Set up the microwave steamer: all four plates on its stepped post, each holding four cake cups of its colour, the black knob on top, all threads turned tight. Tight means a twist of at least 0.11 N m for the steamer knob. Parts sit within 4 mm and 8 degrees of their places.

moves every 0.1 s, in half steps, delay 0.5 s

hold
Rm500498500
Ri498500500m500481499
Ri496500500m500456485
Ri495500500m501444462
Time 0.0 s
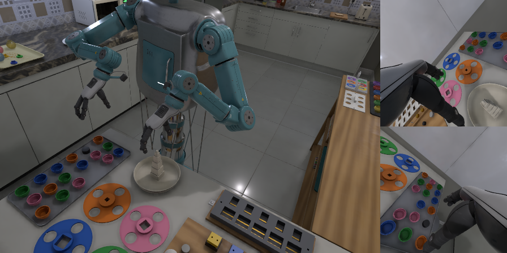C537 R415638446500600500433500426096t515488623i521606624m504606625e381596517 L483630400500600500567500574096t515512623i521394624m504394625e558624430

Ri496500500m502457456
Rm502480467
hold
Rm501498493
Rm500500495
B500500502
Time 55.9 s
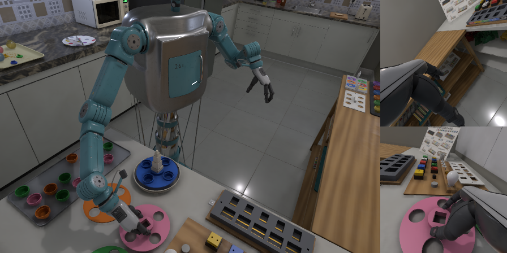C537 R478684354544585530556500417031t515515624i515579625m507544566e423627426 L596640507500600500430500572096t515512623i521394624m504394625e575627588

R505434582500488500500t502528494i503472494
R507456599501488498500
R508474607501490498500
R507480609501490498500i503473494
R505482610501490498500
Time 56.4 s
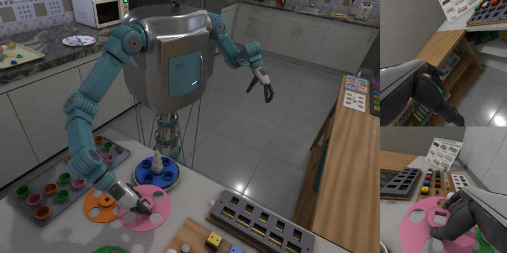C537 R478658359542585532561500421032t515515624i515579625m507545563e412620425 L596640507500600500430500572096t515512623i521394624m504394625e575627588

R507482612503490500500t501527494i502474494
R508484607503490500500
R507484602501490498500t502526495i502475495
R505494582501492498500
R504514552t502525495i503476495
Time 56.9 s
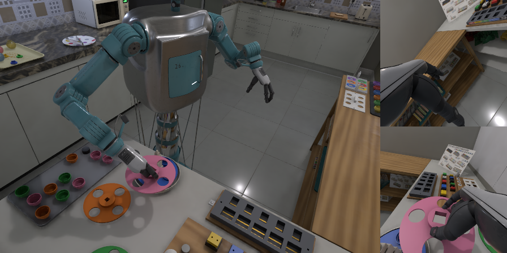C537 R480648385539585535568500427031t515515624i516579625m507545563e398619437 L596640507500600500430500572096t515512623i521394624m504394625e575627588

R501520524502496501500
R501512508t502524495i502477495
Ri502476495
hold
hold
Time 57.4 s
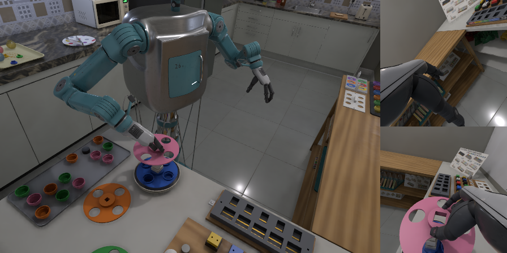C537 R481645410536585538573500432031t515515624i515579625m507545563e392620452 L596640507500600500430500572096t515512623i521394624m504394625e575627588

R500518500501498498500
R499538502502498501500
R499554502502498501500
R500560500
R498556499
R500544500
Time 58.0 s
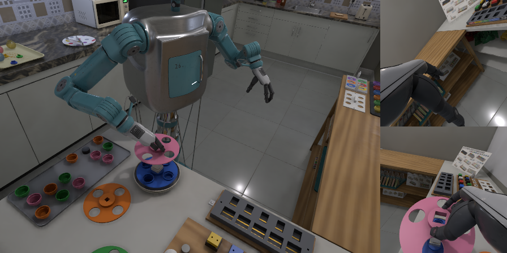C537 R481648412535585539574501433032t515515624i515579625m507545563e391621454 L596640507500600500430500572096t515512623i521394624m504394625e575627588

R500526500
hold
hold
hold
R500502500
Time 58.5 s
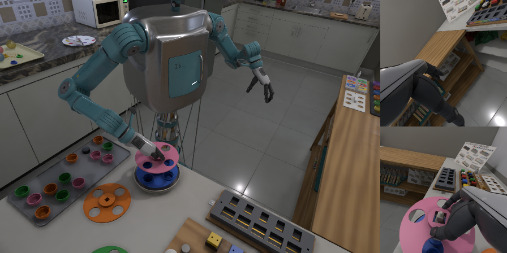C537 R481660412534585541575501434032t515515624i515579625m507545563e393624456 L596640507500600500430500572096t515512623i521394624m504394625e575627588

R500506500
R500510500
R500510500
R500510500
R500512500
R500512500
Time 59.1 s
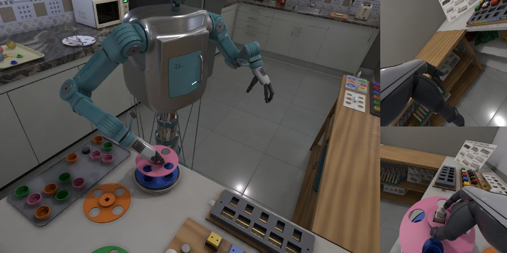C537 R481664412534585541575501434032t515515624i515579625m507545563e394625457 L596640507500600500430500572096t515512623i521394624m504394625e575627588

R500510500
R500510500
R500510500
R500510500
R500510500
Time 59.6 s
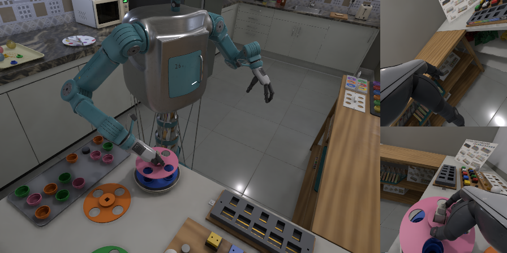C537 R481667412534585541575501434032t515515624i515579625m507545563e394625458 L596640507500600500430500572096t515512623i521394624m504394625e575627588

R500512500t502520497i502481497
R500512500t501508499i501493499
R500510500t500499500i500501500
R500506500t500499500
Rt500498500i500501500
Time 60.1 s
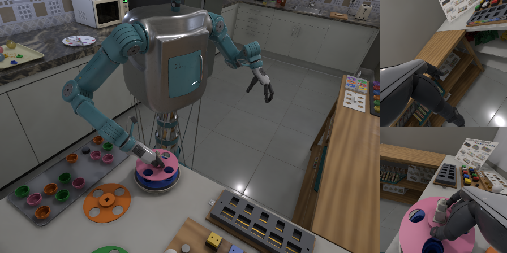C537 R481670412534585541575501434032t515515624i515579625m507545563e395626458 L596640507500600500430500572096t515512623i521394624m504394625e575627588

Rt500498500i500502500
Rt500495500i500505500m500500501
Rt500493500i500507500m500499505
Rt500495500i500504500m500498507
Rt500498500m500499507
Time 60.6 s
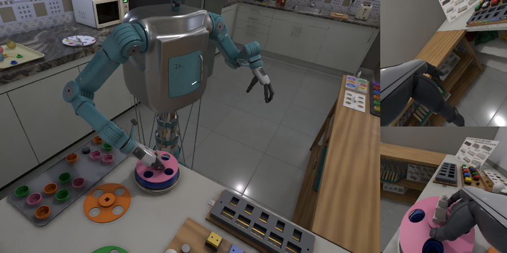C537 R481672412534585541575501434035t515513624i516581625m507545563e396627458 L596640507500600500430500572096t515512623i521394624m504394625e575627588

R498492499500498500500t500505500i499495500m500500507
R495476493499496502500e495496493
R481466482495492503500i500495500
R457468465491482505500
R439478463489474507500t501511499i501488499m500500498
